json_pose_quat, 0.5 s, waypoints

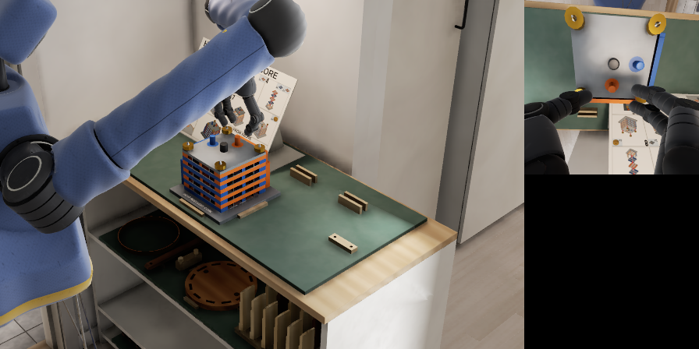R 666 99 210, -1 3 -100, -24 97 3, 61, tips 0 -43 167, 15 40 169, -15 41 169. Camera -184 -1652 1247, 40 75 -52, 89 -46 0
{"arm": {"position": [0.666, 0.099, 0.210], "rotation": [0.001, 0.121, -0.993, -0.016], "gripper": 0.061, "thumb": [0.000, -0.043, 0.167], "index": [0.015, 0.040, 0.169], "middle": [-0.015, 0.041, 0.169]}}

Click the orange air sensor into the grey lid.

{"arm": {"position": [0.664, 0.100, 0.294], "rotation": [0.002, 0.121, -0.993, -0.015], "gripper": 0.060, "thumb": [0.000, -0.042, 0.167], "index": [0.015, 0.042, 0.169], "middle": [-0.015, 0.042, 0.169]}}
